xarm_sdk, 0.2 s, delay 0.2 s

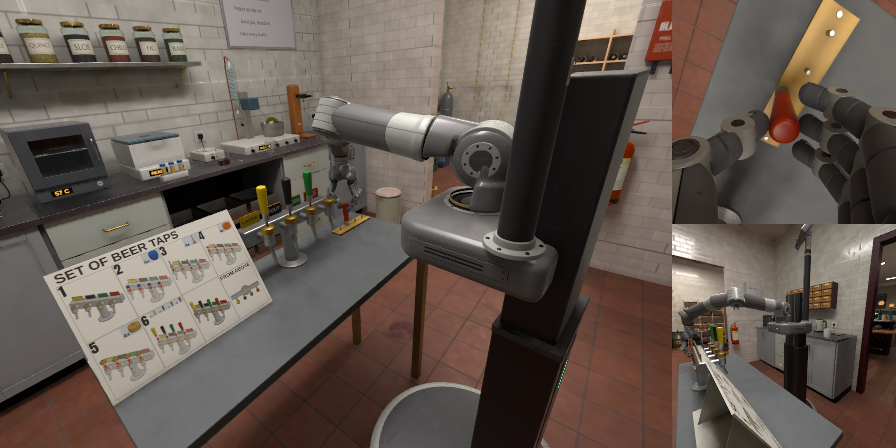R 694 -227 906, -3 -2 -100, -87 -50 4, 26, tips 0 -26 176, 30 21 178, 0 23 178, -30 20 178. Base. Camera -190 668 1392, 66 -62 -42, -70 -71 -6
arm.set_servo_cartesian([694.3, -227.5, 905.9, 177.7, -0.3, -60.0])
arm.set_gripper_position(143)
arm.move_thumb(0.0, -25.6, 175.8)
arm.move_index(30.3, 21.3, 177.9)
arm.move_middle(0.0, 23.3, 178.5)
arm.move_ring(-30.3, 19.9, 177.8)
base.move(0.0, 0.0, 0.0)

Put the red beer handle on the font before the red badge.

arm.set_servo_cartesian([693.7, -226.8, 916.4, 177.7, -0.3, -60.0])
arm.set_gripper_position(51)
arm.move_thumb(0.0, -18.6, 173.8)
arm.move_index(30.3, 18.3, 176.9)
arm.move_middle(0.0, 18.6, 176.6)
arm.move_ring(-30.3, 16.9, 176.8)
base.move(-0.1, 0.0, 0.0)
